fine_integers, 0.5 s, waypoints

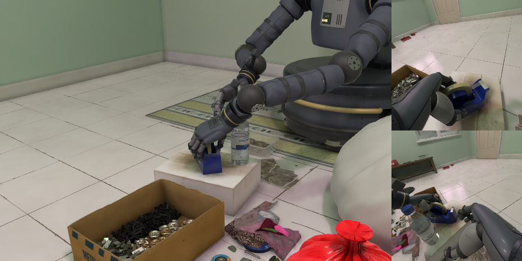R 582 66 205, 28 69 -67, 92 -38 0, 76, tips 15 1 124, 21 92 125, 4 92 125, -12 92 122, -28 94 107. L 723 156 146, -13 -37 -92, -95 33 0, 43, tips 16 -18 124, 21 -76 125, 4 -76 125, -13 -76 122, -27 -74 109. Camera 1215 1123 622, -40 -85 -36, -90 44 -4
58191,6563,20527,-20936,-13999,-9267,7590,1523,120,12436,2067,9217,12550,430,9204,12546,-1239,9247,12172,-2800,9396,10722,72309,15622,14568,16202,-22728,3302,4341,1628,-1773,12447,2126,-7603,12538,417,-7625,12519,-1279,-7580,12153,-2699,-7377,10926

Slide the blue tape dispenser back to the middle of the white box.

58183,6569,20579,-20931,-14003,-9278,7622,1510,86,12434,2078,9234,12557,432,9195,12550,-1234,9236,12169,-2793,9485,10702,72276,15624,14470,16207,-22745,3319,5054,1649,-1344,12466,2161,-8029,12544,416,-8066,12548,-1295,-8005,12176,-2716,-7795,10930
